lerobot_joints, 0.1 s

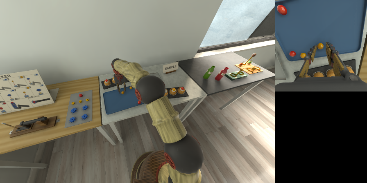R joints -36 28 27 58 0 67 16, 609 423 56, 0 1 -100, -34 94 1, 37. Torso joints 97. Base. Camera 54 206 724, 64 8 -77, 13 -99 0
{"j1.pos": -36.0, "j2.pos": 28.2, "j3.pos": 26.8, "j4.pos": 57.8, "j5.pos": 0.5, "j6.pos": 66.7, "j7.pos": 15.6, "grip.pos": 28, "t1.pos": 97.5, "forward.pos": 0.0, "left.pos": 0.0, "turn_left.pos": 0.0}

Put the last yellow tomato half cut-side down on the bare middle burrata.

{"j1.pos": -35.8, "j2.pos": 28.5, "j3.pos": 26.8, "j4.pos": 57.6, "j5.pos": 0.5, "j6.pos": 66.5, "j7.pos": 15.4, "grip.pos": 28, "t1.pos": 97.5, "forward.pos": -0.1, "left.pos": 0.0, "turn_left.pos": 0.0}
